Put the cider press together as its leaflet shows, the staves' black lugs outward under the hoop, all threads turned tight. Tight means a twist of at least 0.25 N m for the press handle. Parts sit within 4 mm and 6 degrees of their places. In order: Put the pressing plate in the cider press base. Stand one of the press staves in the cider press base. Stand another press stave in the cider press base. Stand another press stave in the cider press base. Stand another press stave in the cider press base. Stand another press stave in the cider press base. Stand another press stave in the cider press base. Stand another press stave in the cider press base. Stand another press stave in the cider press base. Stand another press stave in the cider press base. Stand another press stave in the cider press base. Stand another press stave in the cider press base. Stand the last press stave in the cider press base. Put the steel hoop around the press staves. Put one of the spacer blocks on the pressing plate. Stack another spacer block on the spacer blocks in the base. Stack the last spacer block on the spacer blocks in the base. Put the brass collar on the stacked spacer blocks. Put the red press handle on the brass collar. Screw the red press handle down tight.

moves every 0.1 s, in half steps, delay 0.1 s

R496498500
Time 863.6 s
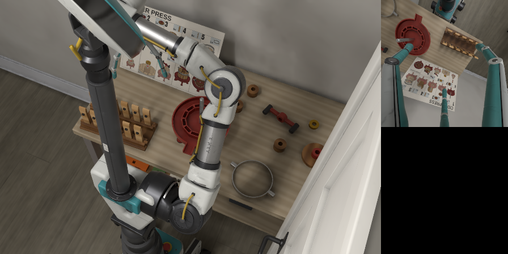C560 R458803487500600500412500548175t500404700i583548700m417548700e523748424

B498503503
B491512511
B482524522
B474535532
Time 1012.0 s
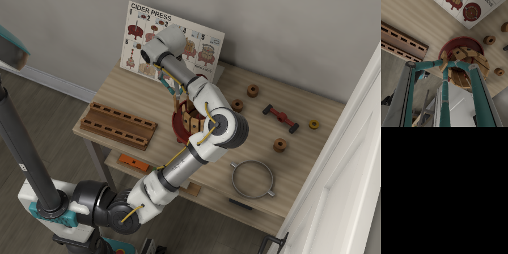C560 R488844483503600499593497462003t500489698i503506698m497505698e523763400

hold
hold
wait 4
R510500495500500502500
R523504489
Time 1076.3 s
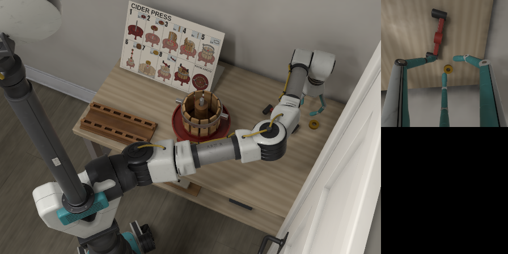C560 R612876485499600501585501553053t500467699i528516699m471517699e556795410

R559542487500492498500
R529526492
R510510495500498496500
R498500494
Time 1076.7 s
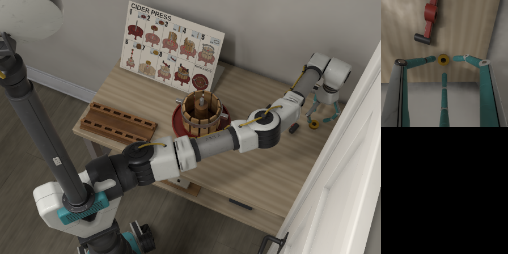C560 R624884483498600500582501557053t500467699i528516699m471517699e554801422

hold
hold
hold
hold
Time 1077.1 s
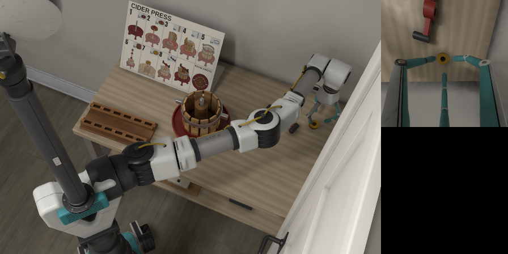C560 R625885483500600500582500557053t500467699i528516699m471517699e554801422

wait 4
R492498496
hold
hold
R492496496
hold
hold
hold
R492514494
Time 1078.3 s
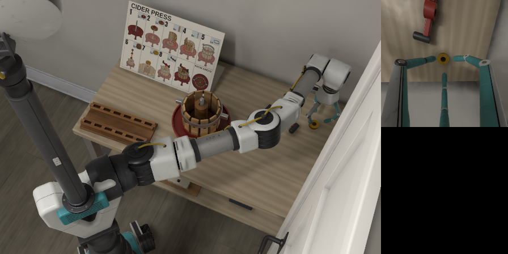C560 R625885483500600500582500557053t500467699i528516699m471517699e554801421

R491530489
R491544489
R490546491
R492542494
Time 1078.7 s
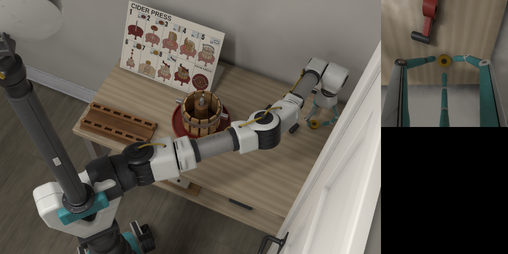C560 R625891482500600500582500557053t500467699i528516699m471517699e554801421

R494532496t500501501i498499501m502499501
R494520496t500507501i493496501m507496501
Rt500509500i496498500m509495500
Rt500506500i495497500m505497500
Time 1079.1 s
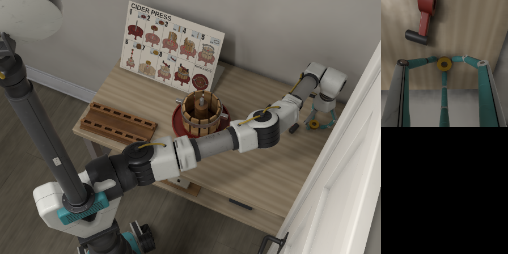C560 R625896482500600500582500557044t500472700i524514700m475514700e554803422

Rt500505499i493496498m506497498
Rt500513496i481489494m517490494
R492494496t500522492i473484489m527484489
R492472496t500519493i475485490m525486490
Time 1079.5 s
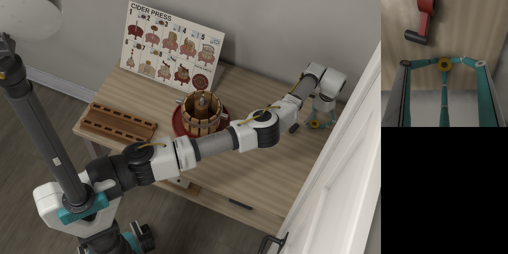C560 R625896482500600500582500557033t500477699i520512699m480512699e554803422

R488446493t500517495i477486491m522487492
R472416492t500515496i478486492e508486470
R450396491i477485491m523489492e511472445
R418396491m523490492e512466423
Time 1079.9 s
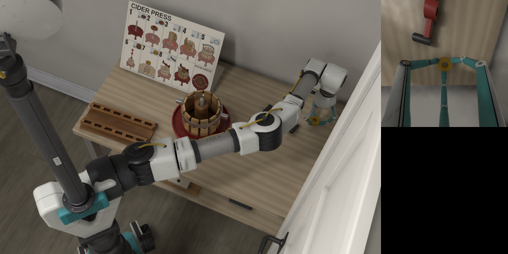C560 R624890482500600500582500557032t500479698i520512699m480510698e555800418

R388406490i478486492m522491493
R368420488t500514496i479487492m521492493
R362426488m520492493
R360428490t500513497m519492494
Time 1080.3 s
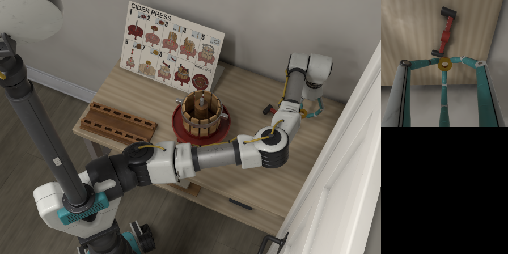C560 R605872481501600500582499557032t500478698i521512699m481511698e557793401

R360428490i479488493
R360428490e496482462
R360428490t500512496i480489493m518493494e496486470
R362430490t500510497i482489493m516494495e495486476
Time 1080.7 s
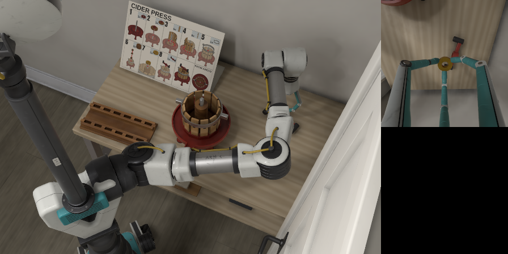C560 R582861479501600500582499557032t500479698i521512699m481511698e556786389

R362430492i483490494m515494496e495486484
R360430492t500509498e496488494
R360428492i482490494e498490502
R360428490e499492510
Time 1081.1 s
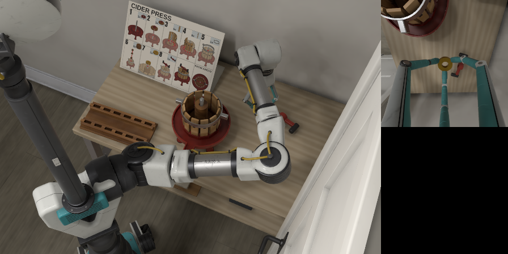C560 R558849477501600501582499557032t500478698i521512699m481511699e554784384

R362430490i483491494m514495495
R362430490t500508498m513495496
R362432490i484492495e490462529
R362444492e490458533
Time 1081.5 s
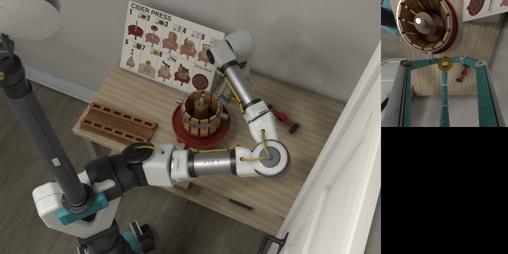C560 R536838476501600501582499557032t500478698i521511699m481511699e554781386

R364460492
R384480493
R412496495
R448502495
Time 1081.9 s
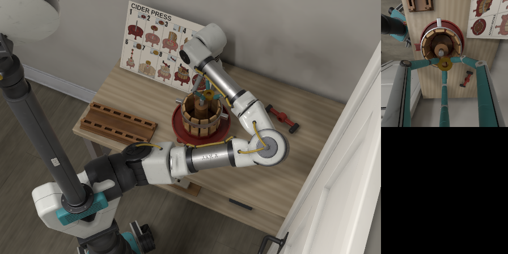C560 R514832474501600500582499557032t500478698i521512699m481511699e553775391

Rm512496497
R492498498
hold
R498498500500500502500
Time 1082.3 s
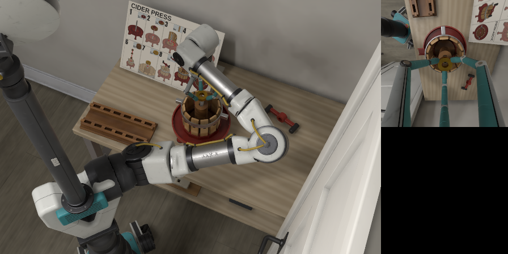C560 R510832474500600500582500557033t500478698i521512699m481512699e553775394

Rt500507498i484493495
hold
Ri485493495
Rt500506499
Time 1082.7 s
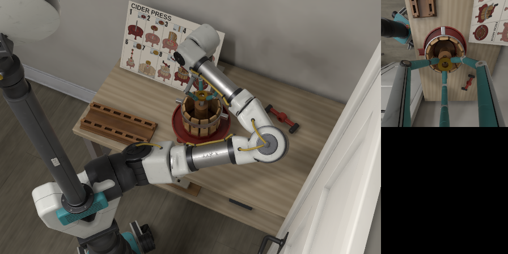C560 R510832474500600500582500557033t500478698i521512699m481512699e553775394

hold
Ri484492494
Ri485492495
Rt501505499i486493496m511497497
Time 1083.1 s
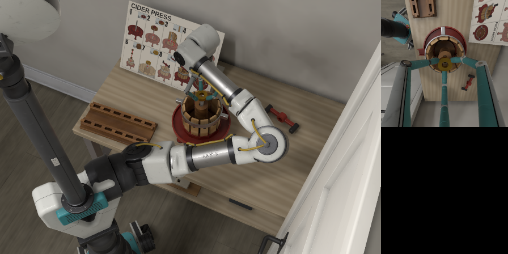C560 R510832474500600500582500557033t500478699i521512699m481511699e553775394

Rm510497497
Ri487494496
R498496498t501504499m509498498
R500496500
Ri488495496m508498498
hold
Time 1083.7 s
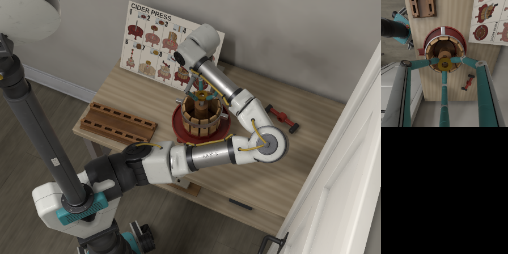C560 R510832474500600500582500557033t500478699i521512699m480512699e553775394

hold
Ri486493496m509498498
Rt501505498i484492495m510497497
Ri485493495
R498502498500500498500i486493496
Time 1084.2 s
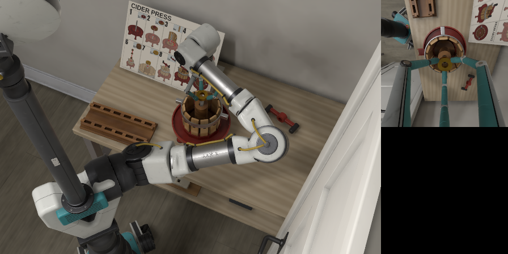C560 R510832474500600500582500557033t500478699i521512699m480512699e553775394

R496514496502500496500t501509498i480490493m515495495
R496524496t501513496i476488491m520493493
R496528496t501513496i476487491m521493493
R498532496t501512497i477488492
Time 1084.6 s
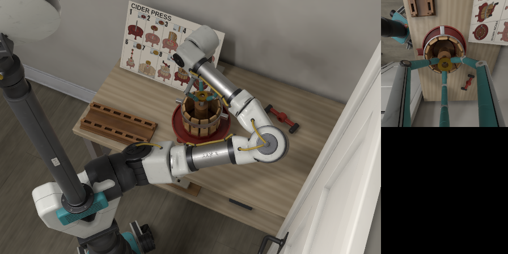C560 R510835474501600501582499557032t500478698i521512699m481511699e553775394

R498540498502500500500t501511497
R498544496t501511497e502510492
R498540498t501511497m519492494
R498528498
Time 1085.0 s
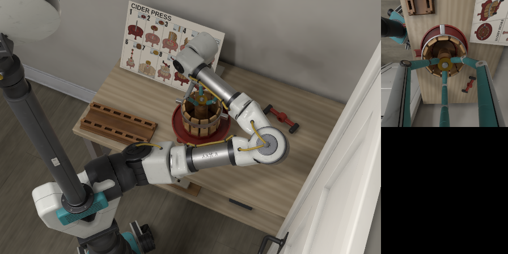C560 R510841474501600501582498557032t500479698i521512699m481512699e553775392

Rt501510497i478489492m519493494
hold
hold
Ri477488492
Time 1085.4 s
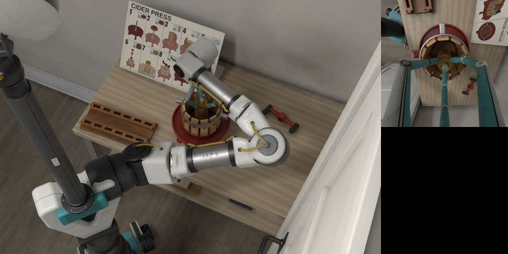C560 R510845474501600501582498557032t500479698i521512699m481512699e553776392

hold
Rt501508498i482491494m515494495
Rt500503500i494497499m505498499
Rt500499500i501500500m499500500
Rt500499500i501501500m499501500
Rt500498500i501501500m499501500
Rt500498500i501501500m498501500
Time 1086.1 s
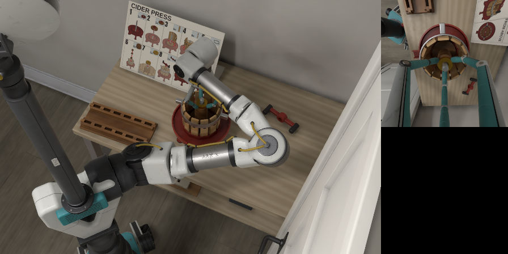C560 R510845474501600501582498557037t500477698i523513699m479513699e553776392

Rt500497500i502501500m498502500
Rm498502500
Rt500497500m497501500
Rt500497501
R498494498t500496501i502501500m497501500
R498472498t500494500i504503500m496502500
R502446500500498500500t500496500i504502500
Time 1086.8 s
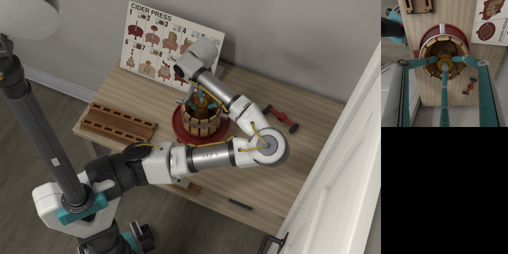C560 R510845474501600501582498557047t500470699i526515699m474515699e553776392

R530426506500494500500m497501500
R565426512500492500500e500502492
R603458518498492500500e503508484
R627500521498490500500e503514482
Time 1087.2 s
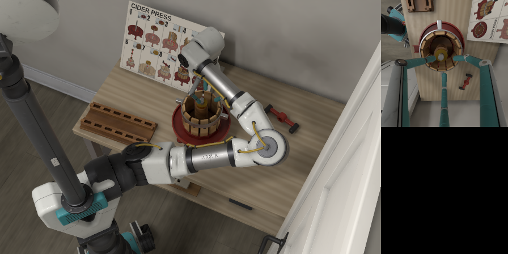C560 R517834476501600502580498560054t500467699i529517699m471517699e553775391

R635540524498490500500e505518484
R631562524500492498500t500499500e505520490
R617570519500492498500
R605570516500492498500
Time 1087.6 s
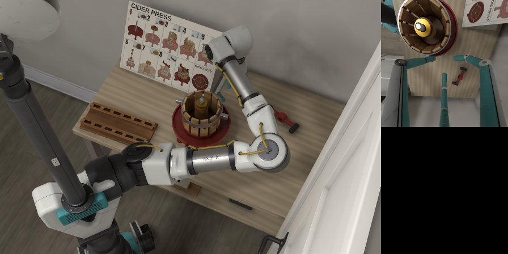C560 R539840480500600500577500564054t500466699i529517699m470517699e553778389

R595566516500492498500
R593564517
R591564517502494498500
R593564517502494498500
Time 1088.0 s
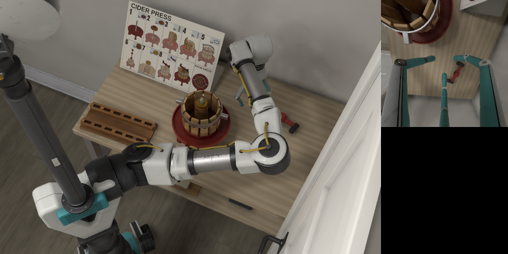C560 R556852483499600500574500567055t500466699i529517699m470517699e554780390

R591564515500492498500
R591564517500494498500
R591566517500494498500e508532543
R591564517500494498500
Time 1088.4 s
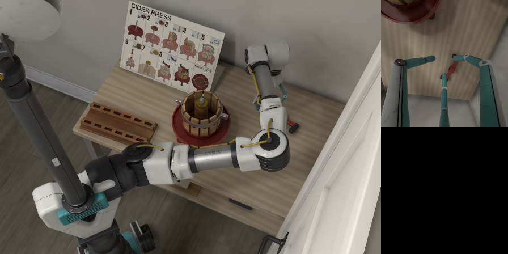C560 R570862486499600500572501570055t500466699i529517699m470517699e555783394

R593564515500492498500
R589562515
R579556513502494498500
R564544510
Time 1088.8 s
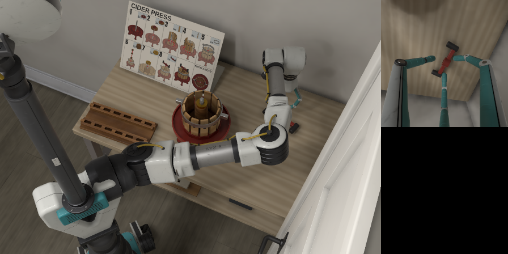C560 R588875489499600500569501572055t500466699i529517699m470517699e556788401

R540526506502496498500
R516510503500498498500
hold
hold
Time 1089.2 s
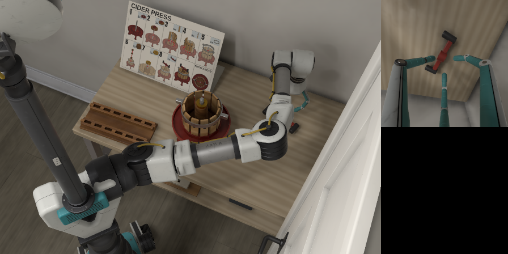C560 R595880491499600500567500574055t500466699i529517699m470517699e556791406

hold
hold
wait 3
R498514498
R496530498
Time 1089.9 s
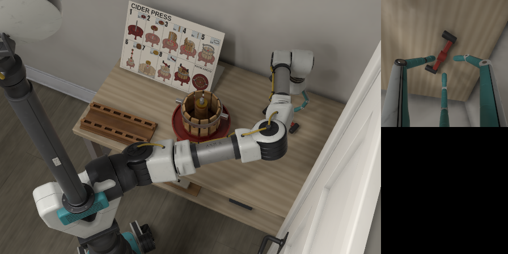C560 R595880491500600500568500574055t500466699i529517699m470517699e556791406

R496542498
R496544498
R496538498
R498530498t500502500i498499500m502499500
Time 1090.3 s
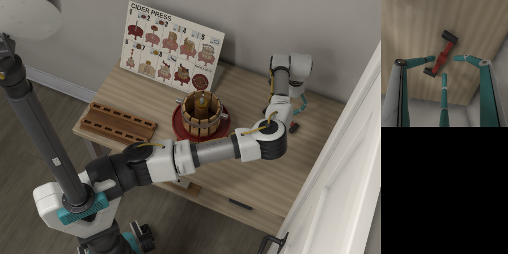C560 R594886491500600500568500574055t500466699i529517699m470517699e556792408

R498518498t500504500i496498500m504498500
Rt500504500i496498500
Rt500504500i496498500m504498500
Rt500504500i496498500m504498500
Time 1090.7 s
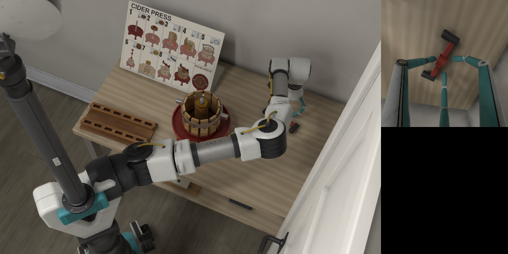C560 R594891491500600500568500574047t500469699i526515699m474515699e556793409

Rt500504500i496498500
Rt500499500i496498500m504498500
Rt500499500i496498500
Ri496498500m503498500
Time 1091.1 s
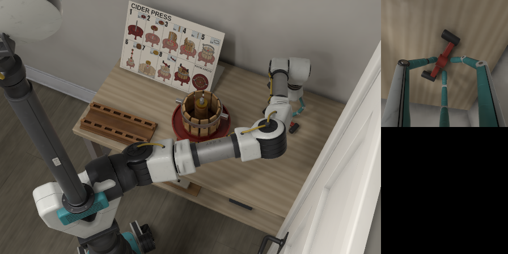C560 R594891491500600500568500574039t500472699i521512699m478513699e556793409

Ri496498500m503498500
Ri496498500m503498500
Ri496497500m503498500
Ri497497500m503498500
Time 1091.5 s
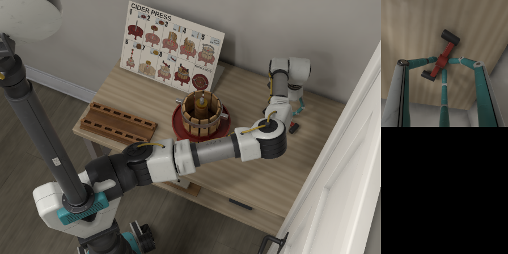C560 R594891491500600500568500574032t500471699i516510699m482510699e556793409

Ri496498500m503498500
Ri496498500m503498500
Ri496498500m503498500
Ri496497500m503499500
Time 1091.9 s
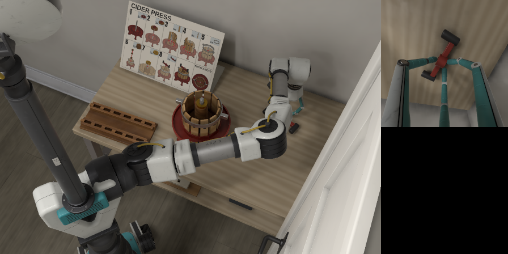C560 R594891491500600500568500574026t500471699i511507699m486508699e556793409

Ri496497500m503498500
Ri500499500m503498500
Rm503498501
Rm504498500
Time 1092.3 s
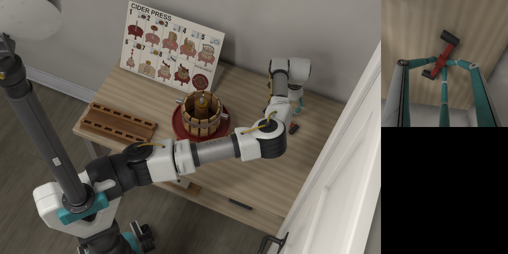C560 R594891491500600500568500574021t500471699i508506700m489506699e556793409

Rm504497500
Rm505496500
Rm505496500
Ri499499500m502498499
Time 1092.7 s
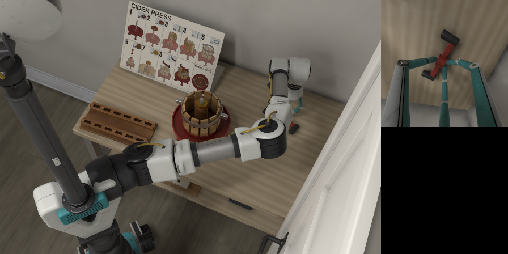C560 R594891491500600500568500574020t500471700i509506700m492505700e556793409

Rt500517495i480488491m520487489
Rt500533489i462478478m537477476
Rt500544481i454472466m547471464
R498492498i454472467m546471466
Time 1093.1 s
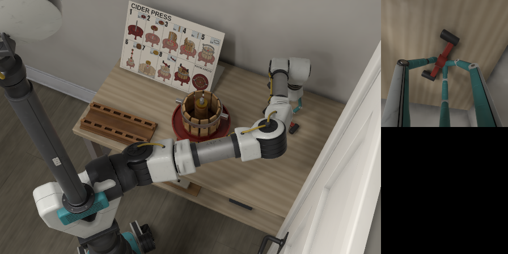C560 R594891491500600500568500574012t500473699i505504698m497504698e556793409

R496476498t500542483m546470465
R490458499500506500500t500540484
R476458503502524504500
R462468506504546508500
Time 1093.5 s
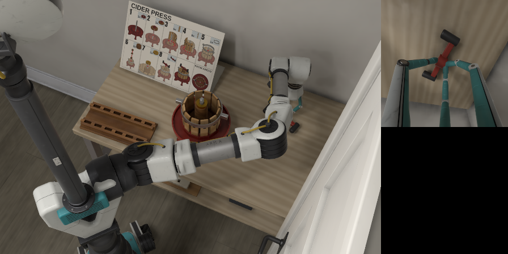C560 R594888491500600500568500573012t500475697i504505698m498505698e556792408

R449484509503562514500e502508504
R443490511501568518500e502512506
R441494513501570522500
R441496513501570524500
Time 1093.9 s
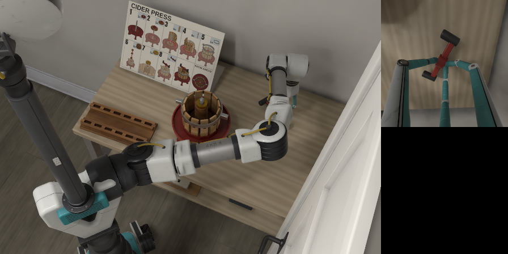C560 R587885493494600502587504549012t500475697i504505698m498505698e556791406

R443496513500568528500
R445496511498568532500
R445496509496566534500
R445496509494564538500
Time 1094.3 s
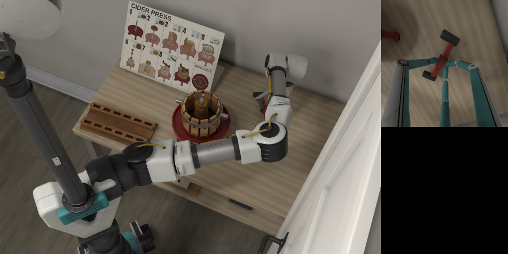C560 R576885495480598507598519511012t500475697i504505698m498505698e556792405

R441496511496558542500
R441500511497550548500
R449516509501534550500
R464532506507518546500
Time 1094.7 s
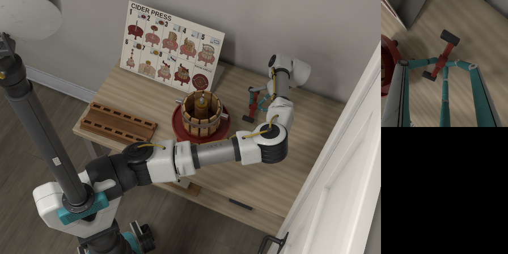C560 R566885498462591515588541477012t500475697i504505698m498505698e556793405

R478540503508506531500
R488536501t500531489i464477477m536476476
R496522498502500502500t500511497i487492494m513491494
R500508496498500496500t500499500i500500501m499500500
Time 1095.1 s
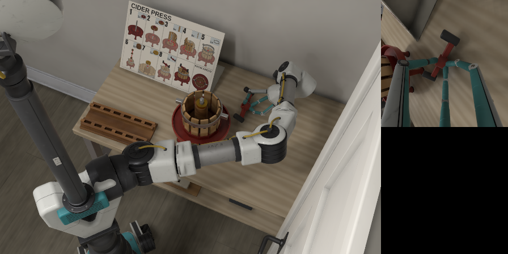C560 R560891500445581521576559472012t500475697i504505698m498505698e557798407

R506498494496500492500t500499500i501500500m499500500
R508496492497500488500t500499500i501500500m499500500
R510496493495500486500t500499500i501500499m499500499
R510496493495500486500t500495500i506503499m494502499
